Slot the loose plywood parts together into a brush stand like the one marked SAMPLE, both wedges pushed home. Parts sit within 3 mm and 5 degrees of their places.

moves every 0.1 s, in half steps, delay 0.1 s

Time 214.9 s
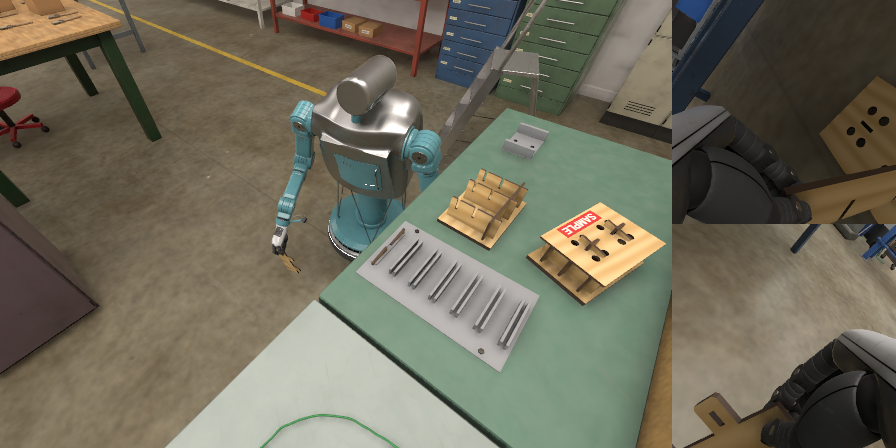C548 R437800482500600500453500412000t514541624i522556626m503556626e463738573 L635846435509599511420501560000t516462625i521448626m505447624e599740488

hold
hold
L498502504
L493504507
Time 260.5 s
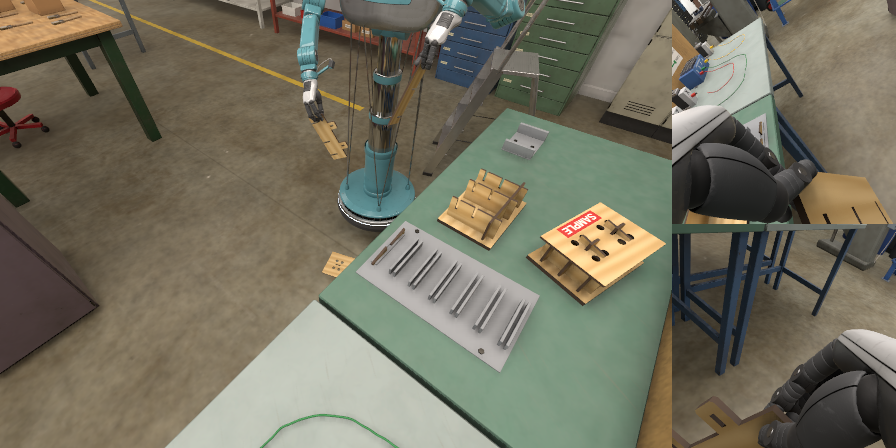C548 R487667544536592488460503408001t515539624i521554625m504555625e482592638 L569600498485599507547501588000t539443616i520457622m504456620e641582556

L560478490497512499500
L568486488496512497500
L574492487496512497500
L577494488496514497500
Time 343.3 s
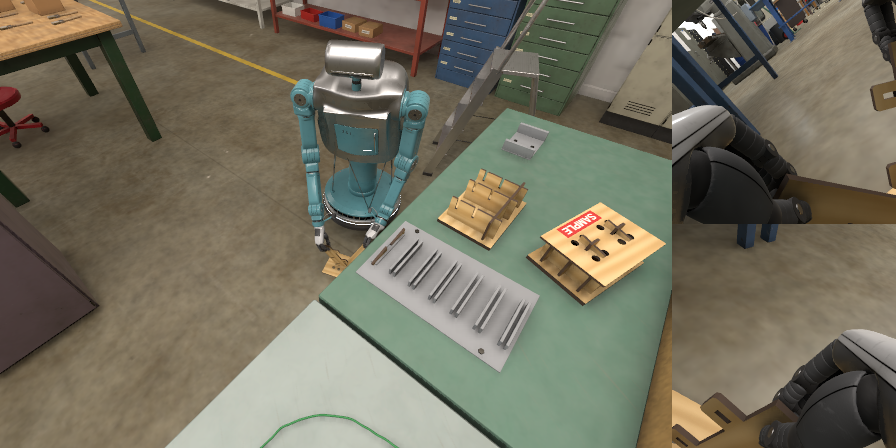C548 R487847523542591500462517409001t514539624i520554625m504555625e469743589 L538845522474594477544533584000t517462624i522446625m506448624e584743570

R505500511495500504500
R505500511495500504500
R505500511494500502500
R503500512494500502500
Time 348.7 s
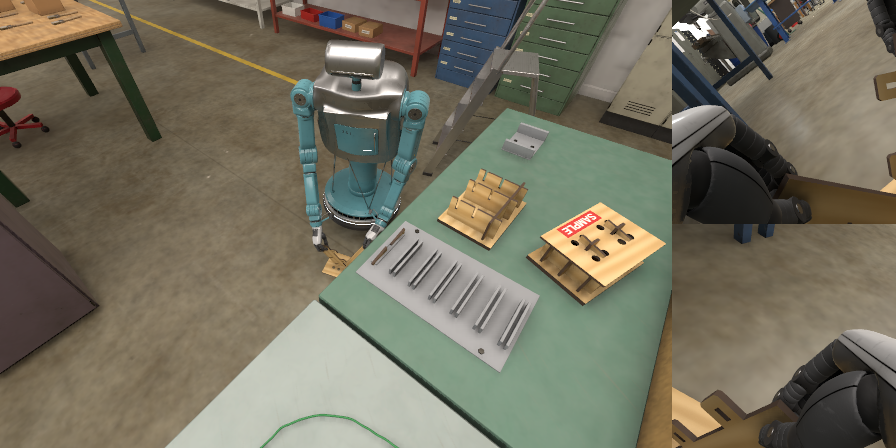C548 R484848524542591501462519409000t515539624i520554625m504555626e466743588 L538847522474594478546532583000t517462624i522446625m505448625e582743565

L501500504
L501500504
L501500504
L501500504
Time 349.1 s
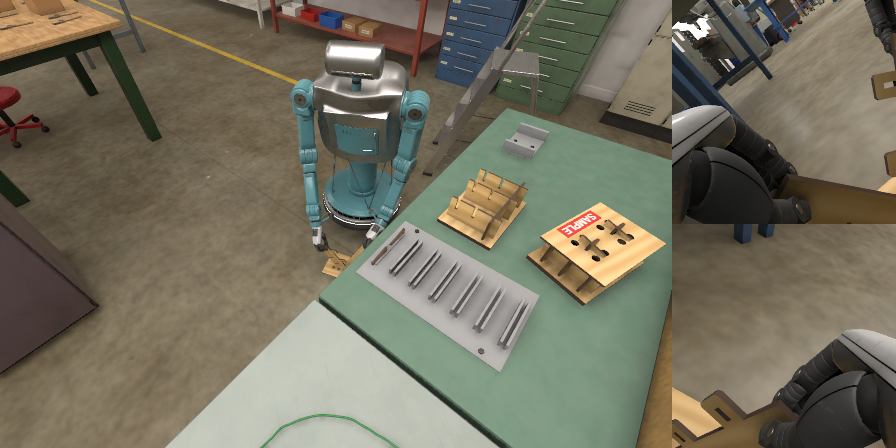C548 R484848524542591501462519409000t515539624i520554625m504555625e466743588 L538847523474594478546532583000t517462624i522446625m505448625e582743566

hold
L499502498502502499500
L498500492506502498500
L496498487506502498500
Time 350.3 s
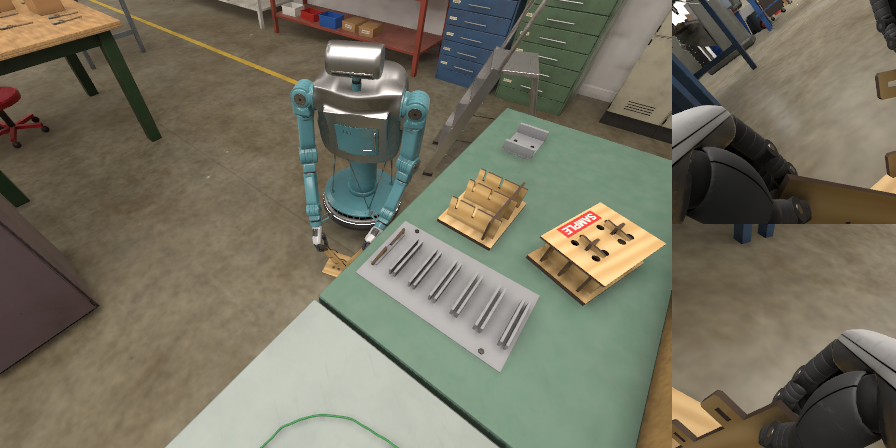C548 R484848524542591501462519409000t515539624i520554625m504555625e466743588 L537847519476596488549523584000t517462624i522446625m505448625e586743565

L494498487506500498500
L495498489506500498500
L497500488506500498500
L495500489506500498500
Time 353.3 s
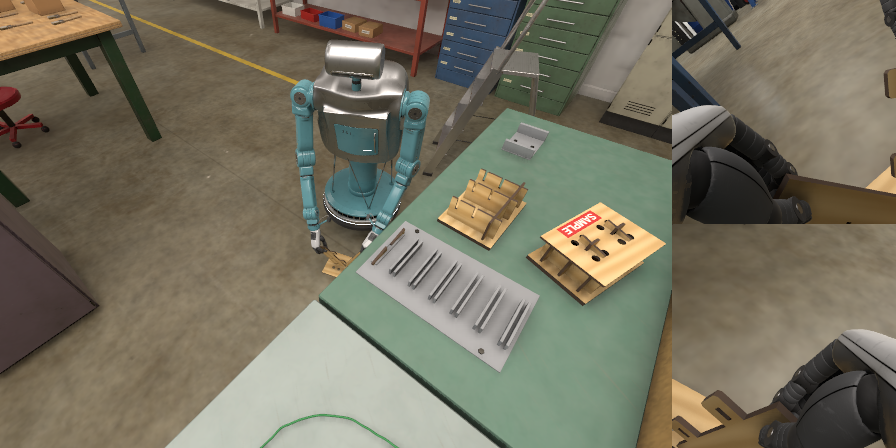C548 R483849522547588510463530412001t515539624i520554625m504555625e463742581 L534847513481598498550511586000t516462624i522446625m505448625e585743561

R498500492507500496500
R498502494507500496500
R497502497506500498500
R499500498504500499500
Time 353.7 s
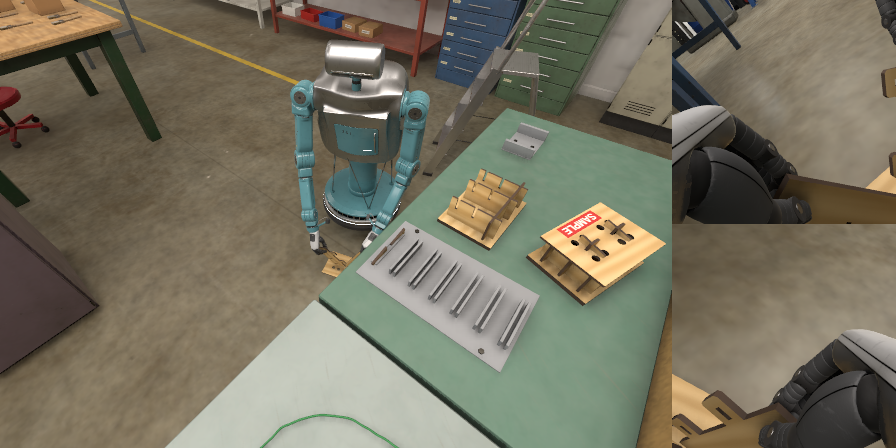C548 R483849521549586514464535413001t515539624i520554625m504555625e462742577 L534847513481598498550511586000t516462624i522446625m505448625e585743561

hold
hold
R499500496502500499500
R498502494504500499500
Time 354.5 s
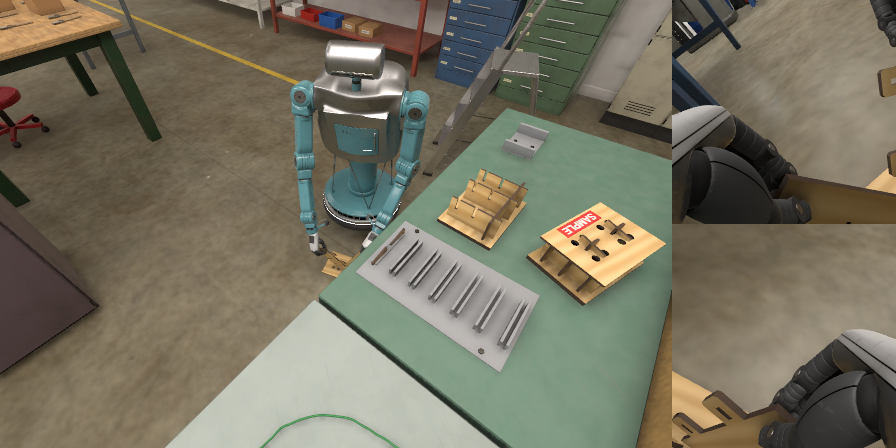C548 R482849519550585518465539415001t515539624i520554625m504555625e462740572 L534847513481598498550511586000t516462624i522446625m505448625e585743561

R496500493505500496500
R498500492506500498500
R498500492506500498500
Re511484457
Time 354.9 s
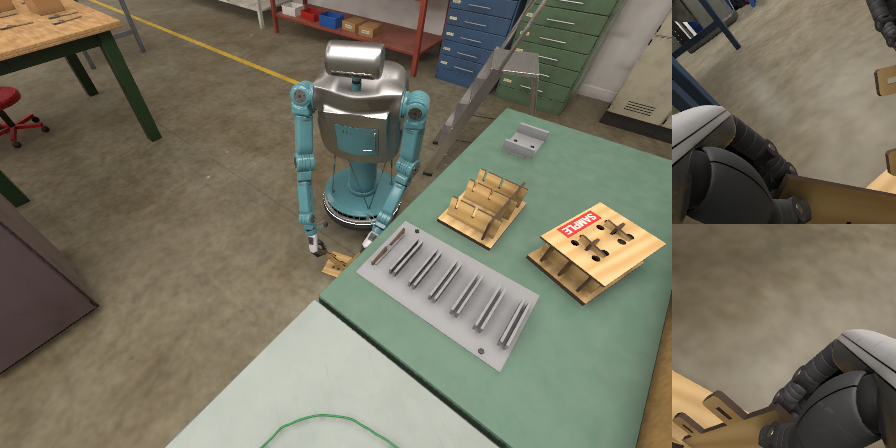C548 R482849518551583521465543416001t515539624i520554625m504555625e463739567 L534847513481598498550511586000t516462624i522446625m505448625e585743561

R499500496502500499500
hold
R500500500502500499500
hold
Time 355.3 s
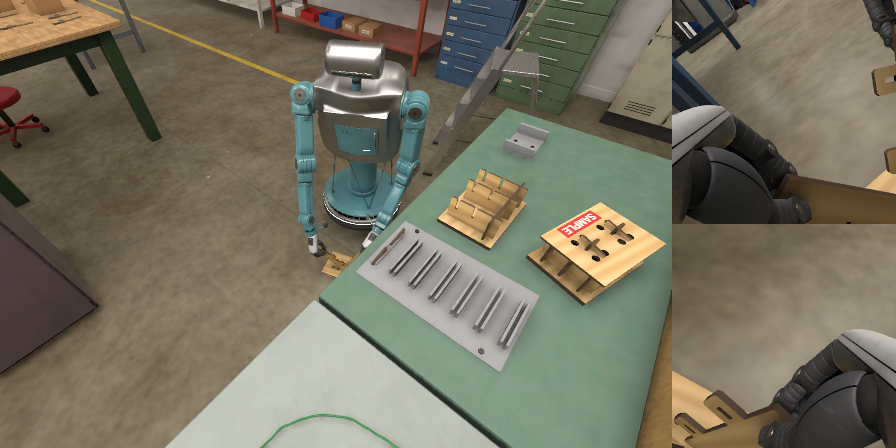C548 R481849517552583522465544417001t515539624i520554625m504554625e464736562 L534847513481598498550511586000t516462624i522446625m505448625e585743561

hold
R498500499496500501500e490510524 L500496500
R498500501493500504500e484518546 L500490500
R499498504489500505500 L500486500
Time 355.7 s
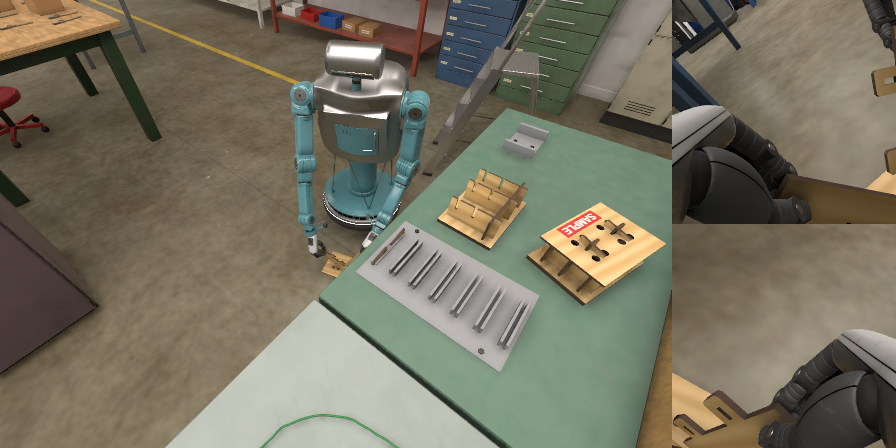C548 R481849517551583521465542416001t515539624i520554625m504554625e464737563 L534847513481598498550511586000t516462624i522446625m505448625e585743561

R503492503487500506500 L502484499
R502480501490500503500 L509478495
R502466499t501521492m500493497 L517472493
R500458500498500501500 L521468492
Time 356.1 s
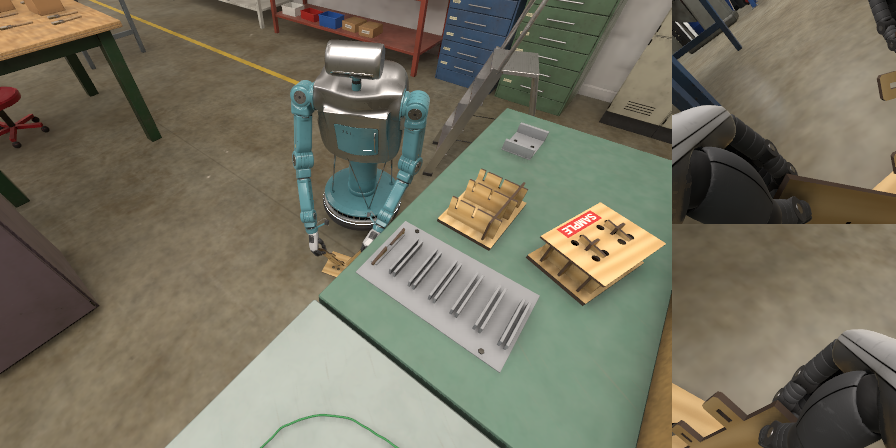C548 R481847517549586515464535414001t515539624i520554625m504554625e460741575 L535843512481598498550511586000t516462624i522446625m505448625e588743565

R500458500 L521470492
R498466501 L519476493
R500474500m501494497 L512482492
R500486500 L506490498
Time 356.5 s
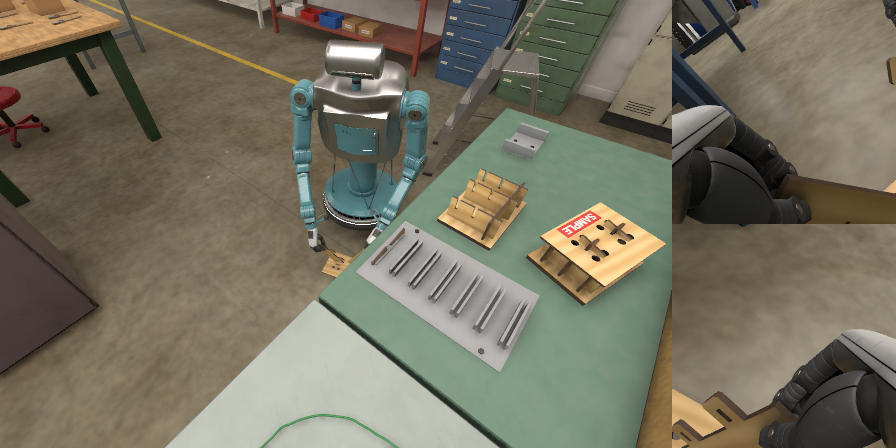C548 R481839517548586514464534413001t514539625i520554625m503554625e458742586 L539837511481598498550511586000t516462624i522446625m505448625e595742569

hold
hold
hold
hold
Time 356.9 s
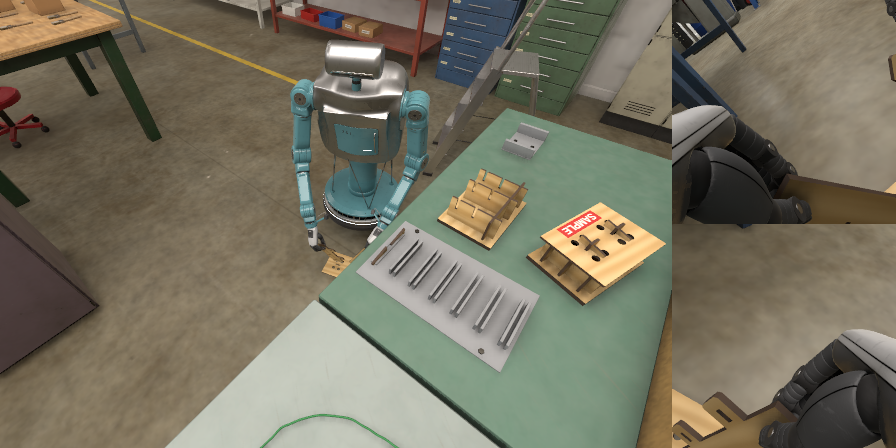C548 R481838517548586514464535413001t514539625i520554625m503554625e457742588 L540836511481598498550511586000t516462624i522446625m505448625e596742570

L499498498 B500499501
Lt500480492 B496492510
B490480526
L501500502 B484466543
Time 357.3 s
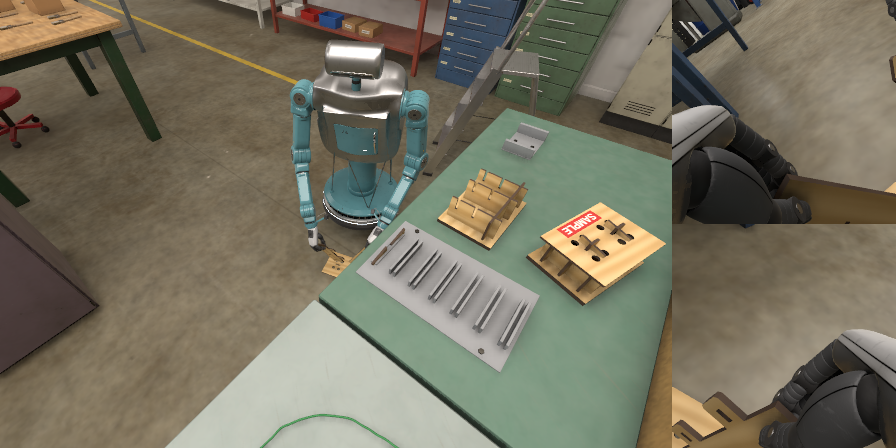C548 R482838518548586516466535413001t514539625i520554625m503554625e456742588 L540836512481598498549511587000t516462624i522446625m505448625e596742571

B480456555
B478452561
B478453560
B481459552
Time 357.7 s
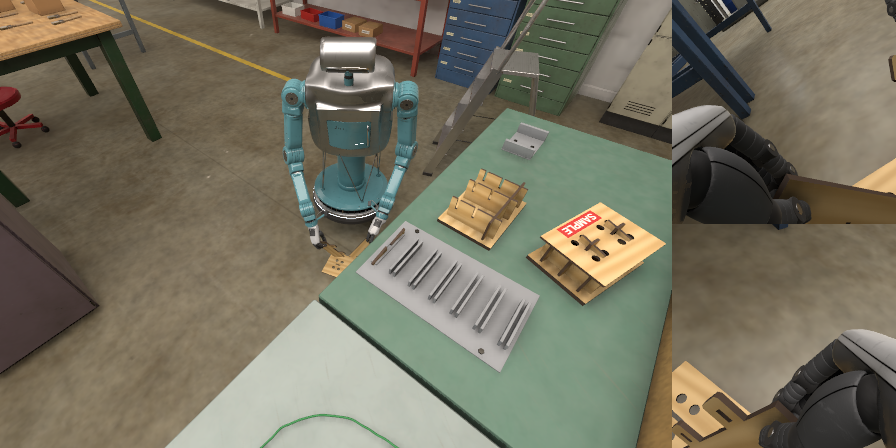C548 R483838523545586523481535408001t514539625i520554625m503554625e448742588 L542836528481598495533511594000t516462624i522446625m505448625e588742593

B486470539
B492484522
B498493509
B500491511
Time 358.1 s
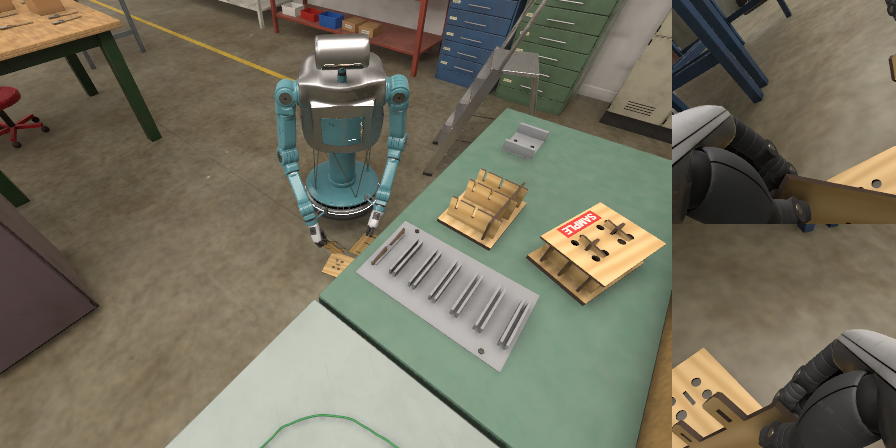C548 R483837526542586528490535407001t514539625i520554625m503554625e440742587 L542836537482598493524511597000t516462624i522446625m505448625e579742609

R500500500 B499481523
B498469537
B498458549
B497449559
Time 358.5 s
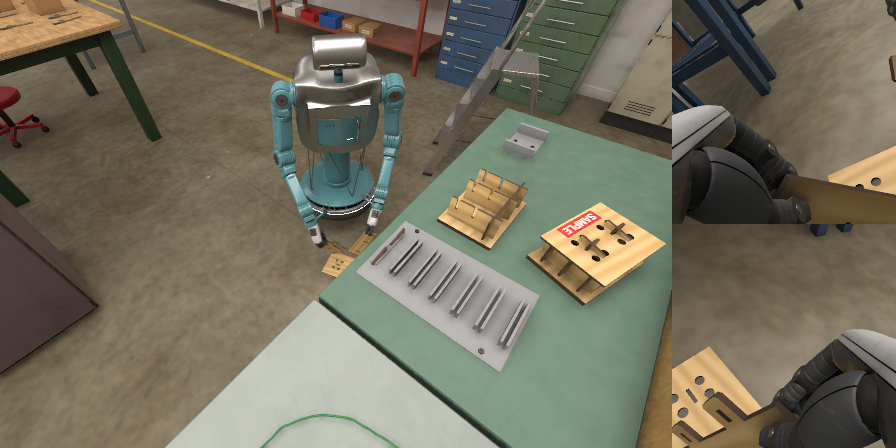C548 R483837525540586531498535406001t514539625i520554625m503554625e436742583 L540836540483598491515511598000t516462624i522446625m505448625e573742614

B497443566
B498439571
B498437574
B498436575
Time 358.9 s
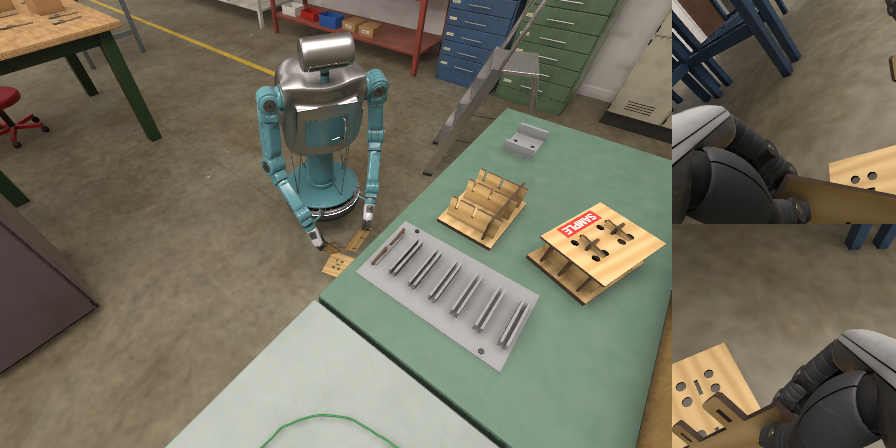C548 R482838522532586539517535408001t514539625i520554625m503554625e425742569 L535836548485598488495511599000t516462624i522446625m505448625e553742627

B498438573
B498442569
B498447563
B498454554
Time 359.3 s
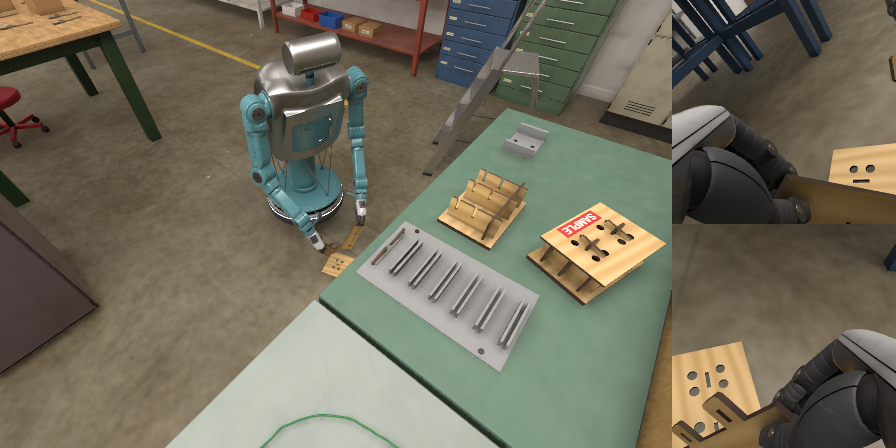C548 R482838518523586545537535414001t514539625i520554625m503554625e415742552 L527836556488598485474511596000t516462624i522446625m505448625e527742637

B498463544
B498473532
B499484520
hold
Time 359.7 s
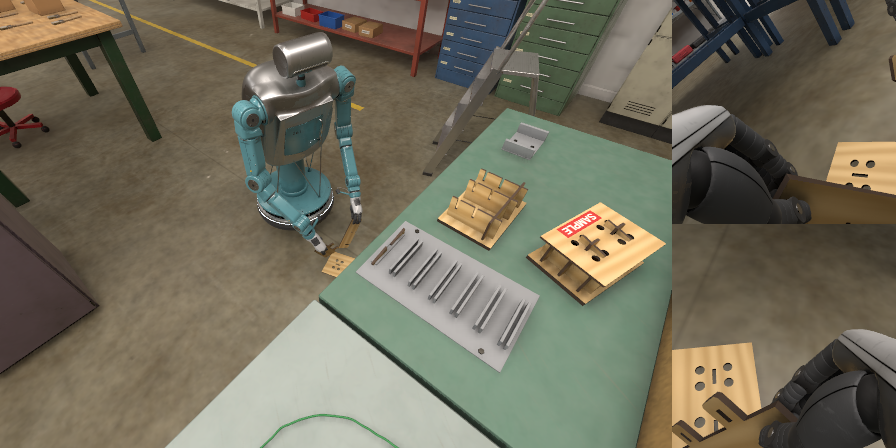C548 R482838516518586547547535419001t514539625i520554625m503554625e411742540 L523836559490598484462511592000t516462624i522446625m505448625e510742639

hold
hold
hold
hold
hold
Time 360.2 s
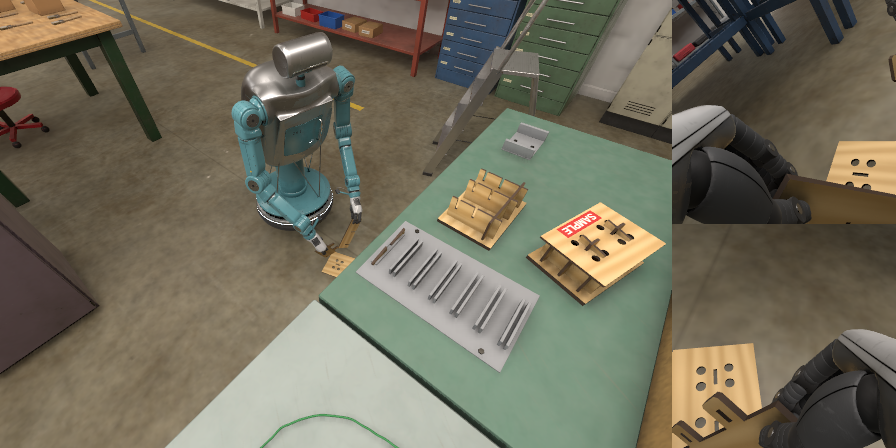C548 R482837516517586547548535419001t514539625i520554625m503554625e412742539 L523836559490598484461511592000t516462624i522446625m505448625e509742640

Re493496480
Re489492462
Re488490456
Re491490456 Lt501480492i498511496m500507497
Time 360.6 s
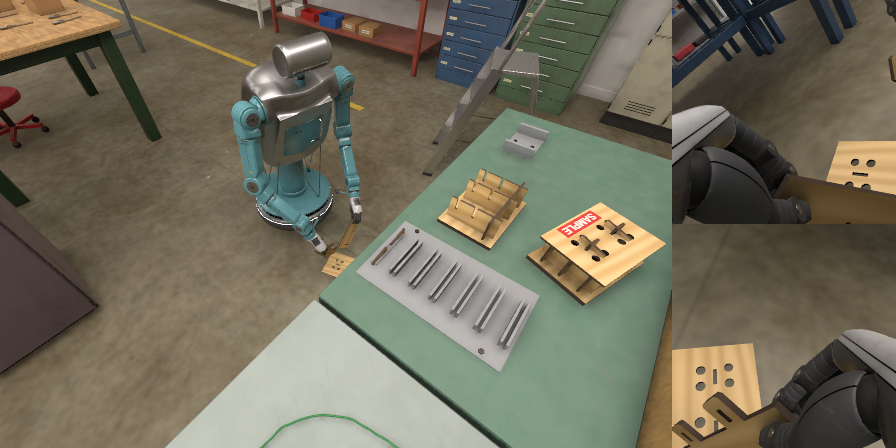C548 R482838516517586547548534419001t514539625i520554625m503554625e410742535 L523836559490598484461511592000t516462624i522446625m505448625e509741640

Re495488456
Re500486457
Re503486460
Re505486461 Li500512495
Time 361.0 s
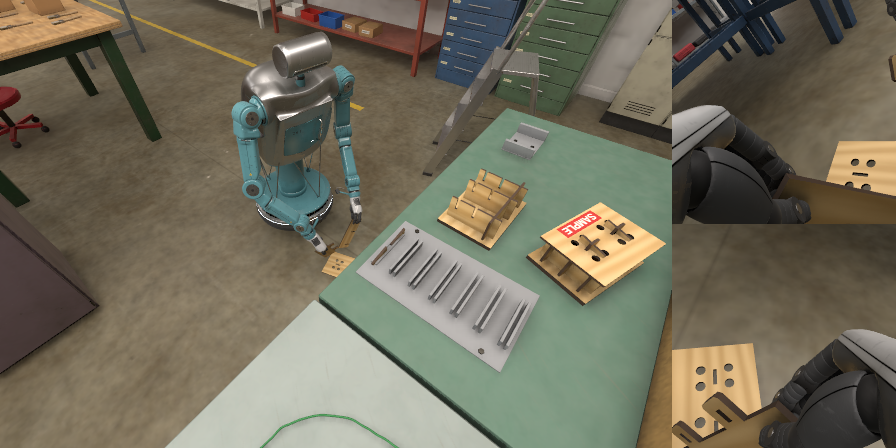C548 R482838516517586547548534419001t514539625i520554625m503554625e409739526 L523836559490598484461511592000t516462624i521446626m505447625e509741640

Re507486460
Re511486463
Re514484465
Re512488474 L497500500
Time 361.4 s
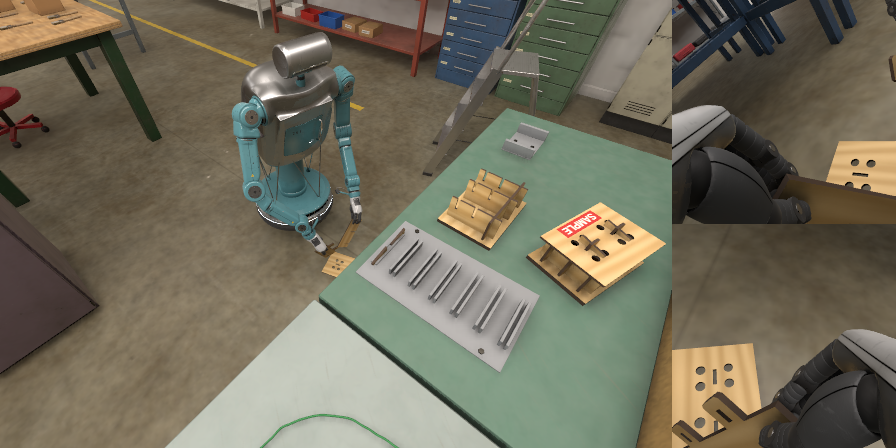C548 R482838516517586547548534419001t514539625i520554625m503554625e411736519 L523836559490598484461511592000t516462624i523446625m505447625e509742640

R500500500500504500500 L493500500501504498500
R500500503500510500500 L484500498502510494500
R502498504500516500500 L472500497503516490500
R501500506498522499500 L461500495504522488500
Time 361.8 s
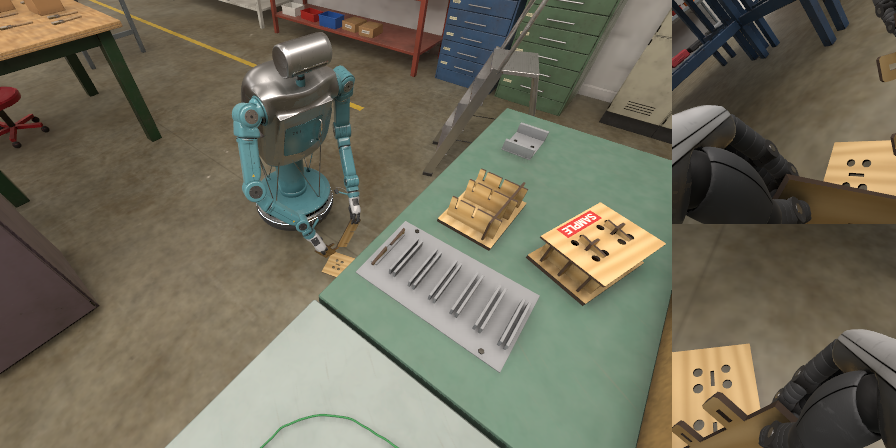C548 R482838517520586546544534417001t514539624i520554625m503555625e412735517 L520836559492599485466511593000t516462624i523446625m505447625e508742639

R502500507498530499500e488516539 L454500495505528486500
R501500508497534500500 L448502496506530485500
R501500508497534500500 L445502493506532482500
R501502508497534500500 L443500492506532482500
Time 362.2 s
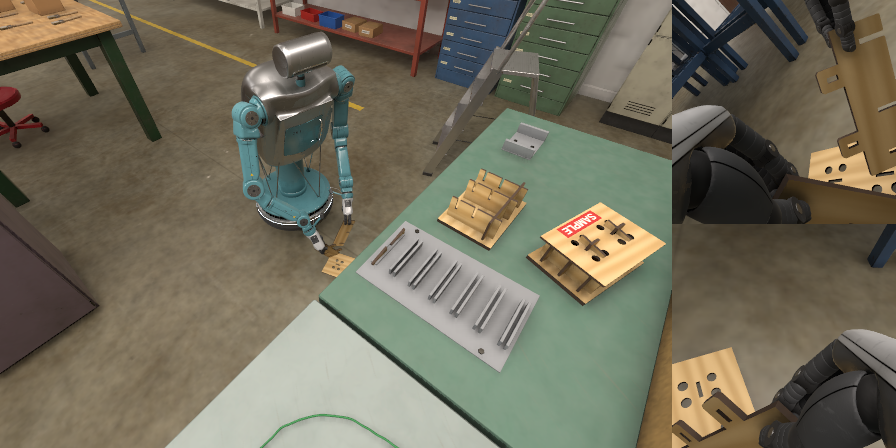C548 R483838518529587540525533409001t514539624i520554625m503555625e409738524 L511836558500600490487510599000t516462624i523446625m505447625e505742639

R502502507496536499500 L445500493506532482500
R503500510496536499500 L446502494506532482500
R501500508497534498500e508510536 L446502494508532483500t502480492i498511495m500508495
R502500507498534499500 L448502496506528485500
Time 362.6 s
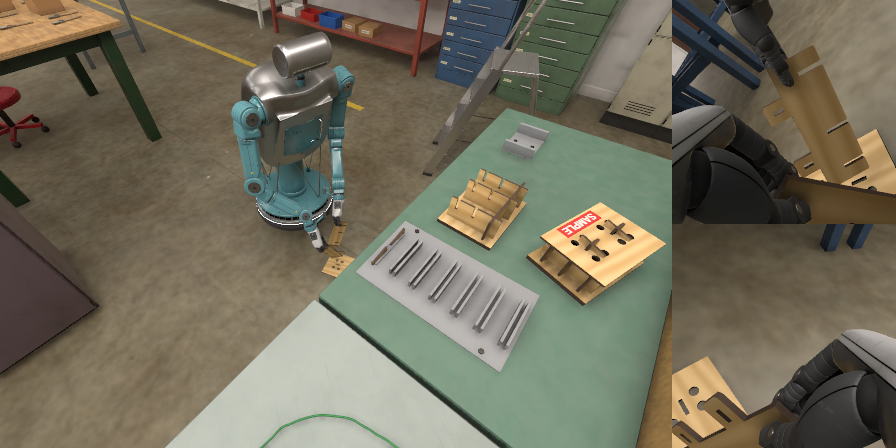C548 R484838519537588530504531405001t514539624i520554625m503555625e409741535 L501837557511599493509506599000t516462624i523446625m505447625e500741637

R501502508497534500500e518506529 L455506496505524486500
R504500511497534500500 L467510497504520491500
R503502510497532500500 L484514498
R502506507497530500500 L493514500
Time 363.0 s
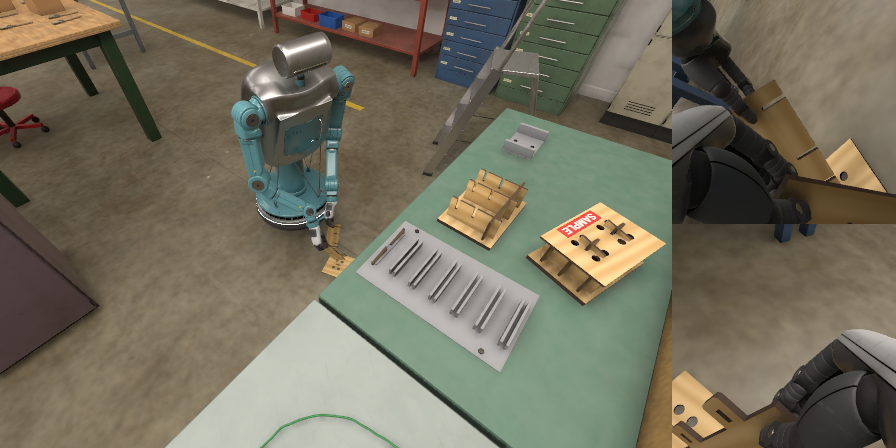C548 R484838520544588519480530407001t514539624i520554625m503555625e412743541 L492838556519598494527500596000t516462624i522446625m504447625e496741634

R504510505498524499500 L498508499
R502514504498516499500
R502518501497508500500
R502520501
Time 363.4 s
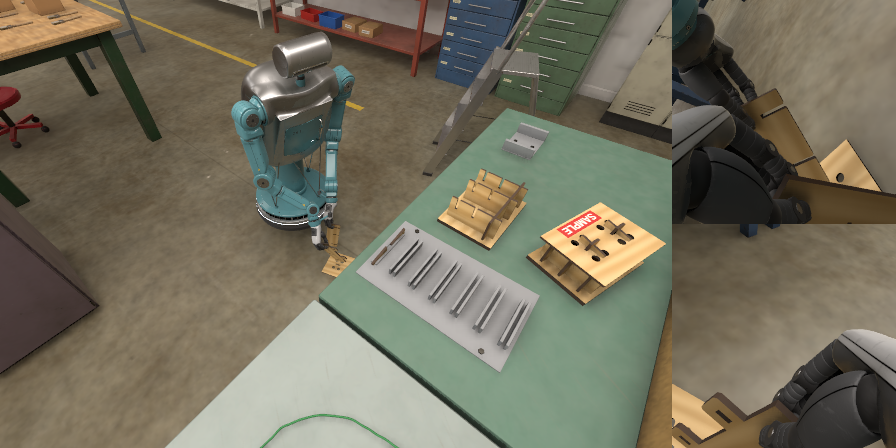C548 R485840521547588509464529411001t514539624i520554625m503555625e418743546 L491840556519598494528500596000t516462624i522446625m504447625e496742632

R500520500
R499516502
L500500500498500499500
hold
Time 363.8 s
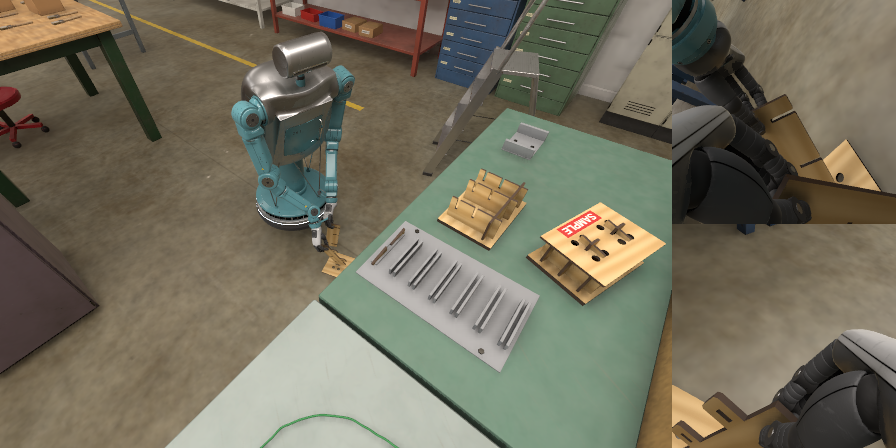C548 R485844521547588508463528411001t514539624i520554625m503555625e423742546 L491840556519598494528500596000t516462624i522446625m504447625e496742632

hold
L500500500
hold
R500500500
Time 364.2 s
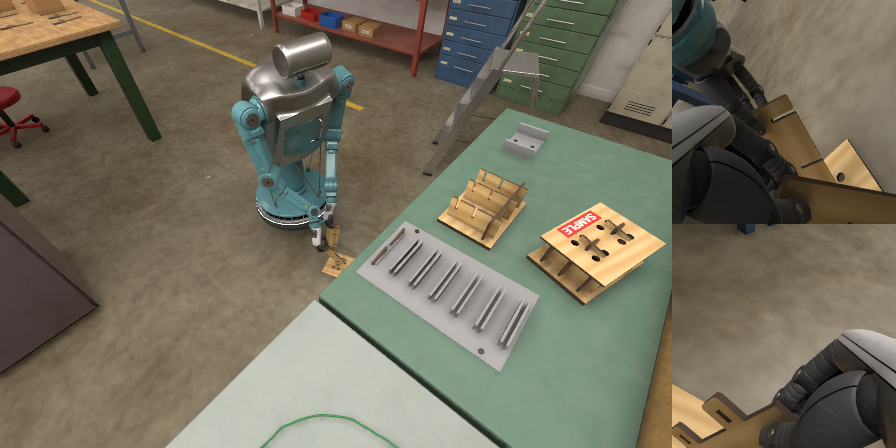C548 R485844521547588508463528411001t514539624i520554625m503555625e423742546 L491840556520598494528501596000t516462624i522446625m504447625e495742632

R501500498 L503500500
R503500500
hold
hold
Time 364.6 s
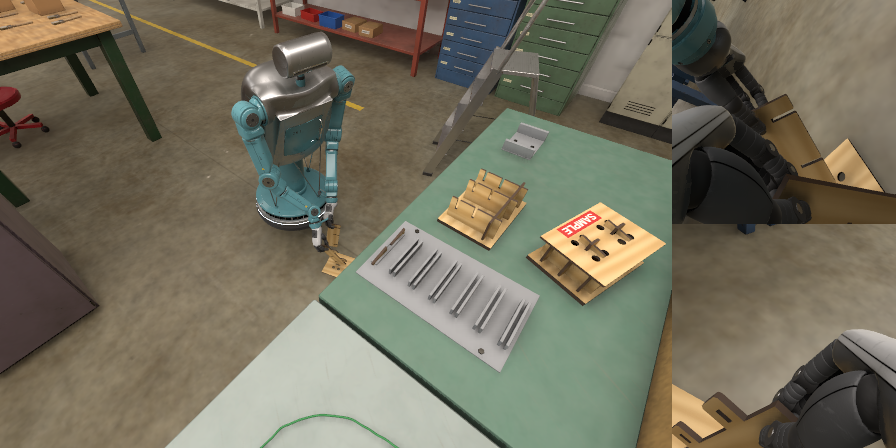C548 R485844521546588508463528411001t514539624i520554625m503555625e424742546 L491840556520598494528501596000t516462624i522446625m504447625e496742632

hold
R504502498502500501500
R507502498
R510502497502500504500
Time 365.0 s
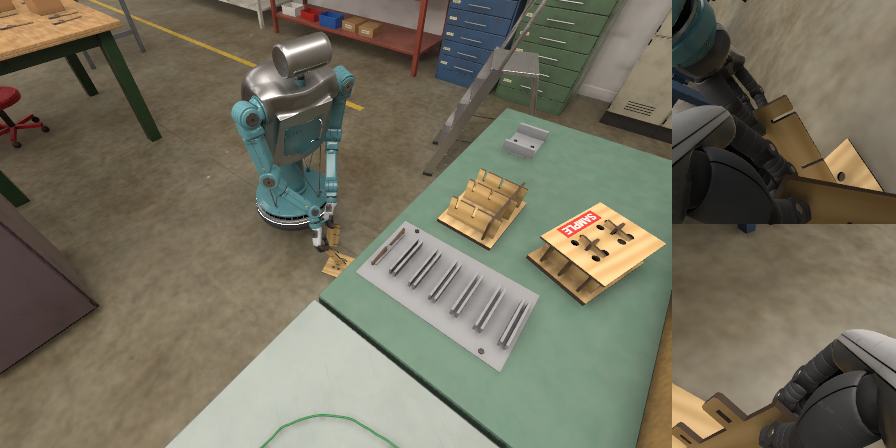C548 R486844521546588509463528411001t514539624i520554625m503555625e424742546 L491840556520598494528501596000t516462624i522446625m504447625e496742632

R511504496502500507500e525496487
R512504494502498507500e528494483
R508504496501498506500e523494490
hold
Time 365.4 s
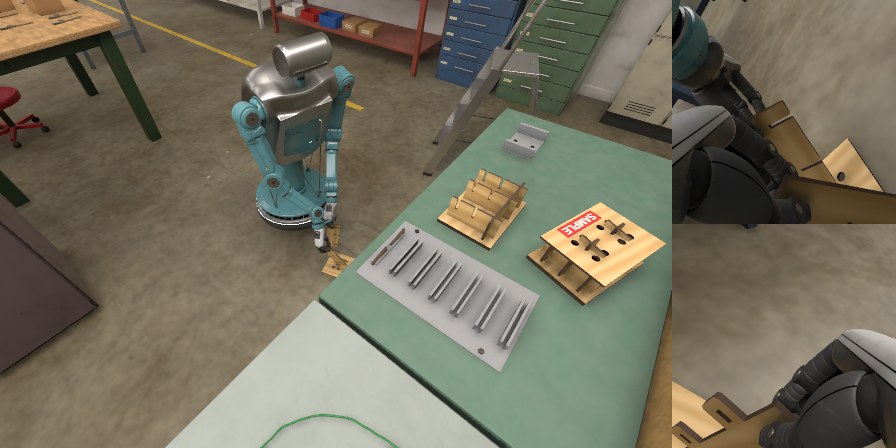C548 R488845520542590510463528412001t514539624i520554625m503555625e429741544 L491840556520598494528501596000t516462624i522446625m504447625e496742632

hold
hold
R498500499
R498504499
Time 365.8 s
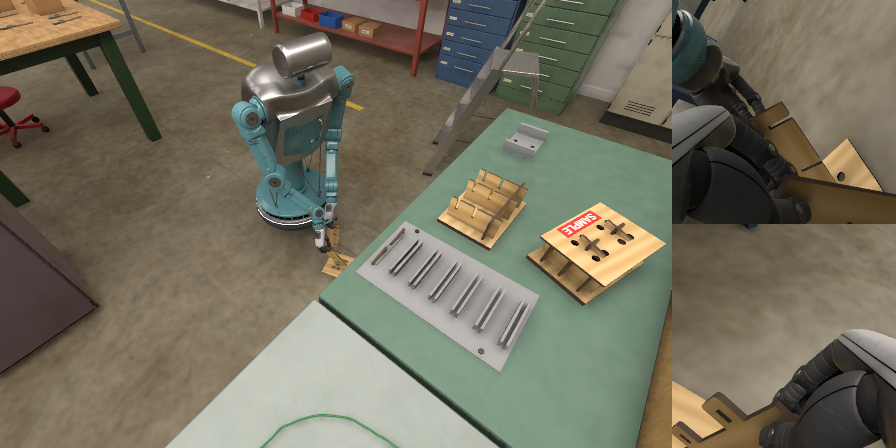C548 R488845520542590510463527411001t514539624i520554625m503555625e431741544 L491840556520598494528501596000t516462624i522446625m504447625e496742632

R498504499t501521491m501495498
R498504499e507498490
R498504499e506498489
Re506498492
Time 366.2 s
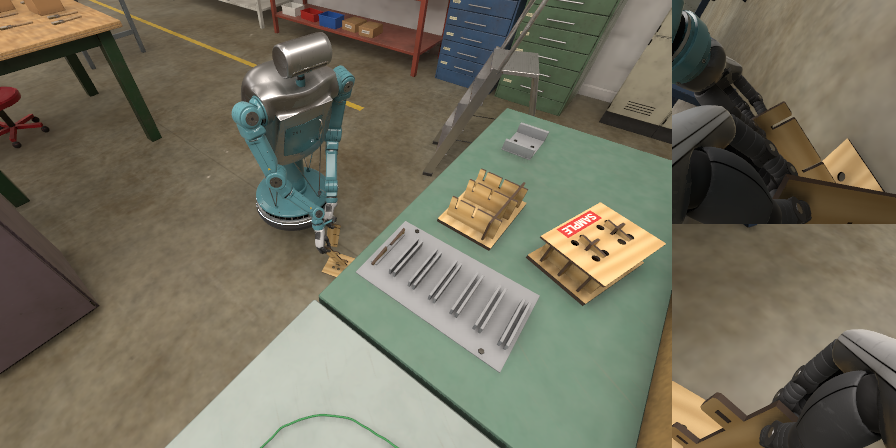C548 R488846520542590510463527411001t514539624i520554625m504555626e432741543 L491840556520598494528501596000t516462624i522446625m504447625e496742632

R498502499m501493497
R498502499
hold
R502502501
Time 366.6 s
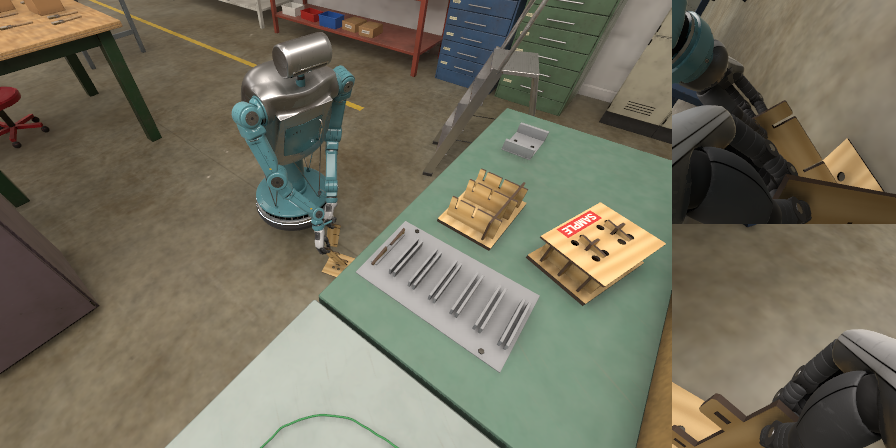C548 R487847519542590510462527411001t514539624i520554625m504555626e433740542 L491840556520598494528501596000t516462624i522446625m504447625e496742632

Re510496493
R500502500
R498500499e496502505
hold
